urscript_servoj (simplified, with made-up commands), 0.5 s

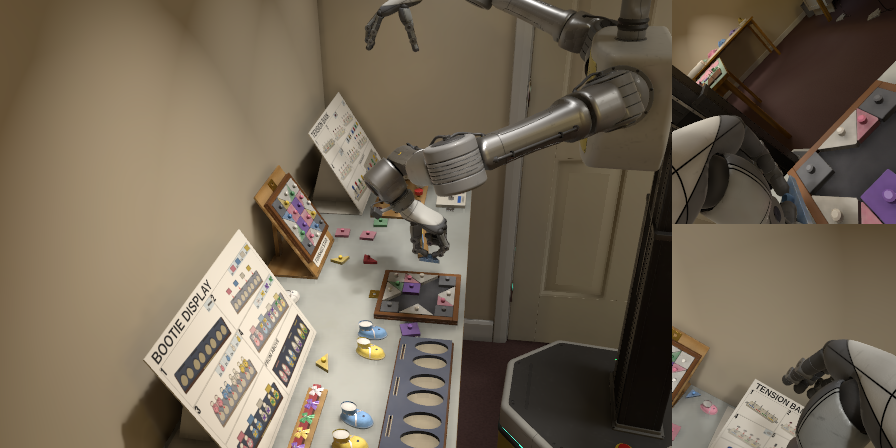R joints 103 43 -55 88 -109 98 -117, 625 -11 519, 5 0 -100, 100 0 5, 104, tips 9 -10 133, 25 112 135, 7 113 135, -11 113 131. L joints 64 60 -81 108 113 -89 -127, 460 274 66, -5 -10 -99, 100 -3 -5, 0, tips 18 -39 122, 19 -63 123, 7 -47 74, -11 -45 66. Torso joints 768. Camera 195 1583 880, 32 -82 -47, -94 -33 -6
right: servoj([1.7954, 0.7460, -0.9643, 1.5415, -1.9095, 1.7134, -2.0343])
right: rq_move(0)
right: set_thumb([0.009, -0.010, 0.133])
right: set_index([0.025, 0.112, 0.135])
right: set_middle([0.007, 0.113, 0.135])
right: set_ring([-0.011, 0.113, 0.131])
left: servoj([1.1178, 1.0512, -1.4207, 1.8895, 1.9798, -1.5545, -2.2215])
left: rq_move(255)
left: set_thumb([0.018, -0.039, 0.122])
left: set_index([0.019, -0.063, 0.123])
left: set_middle([0.007, -0.047, 0.074])
left: set_ring([-0.011, -0.045, 0.066])
set_torso([0.768])

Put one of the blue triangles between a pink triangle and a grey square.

right: servoj([1.7937, 0.7465, -0.9650, 1.5420, -1.9104, 1.7123, -2.0347])
left: servoj([0.9465, 1.3485, -1.3648, 1.9893, 2.1165, -1.1297, -1.8891])
left: set_thumb([0.018, -0.040, 0.122])
left: set_index([0.019, -0.060, 0.122])
left: set_middle([0.007, -0.047, 0.075])
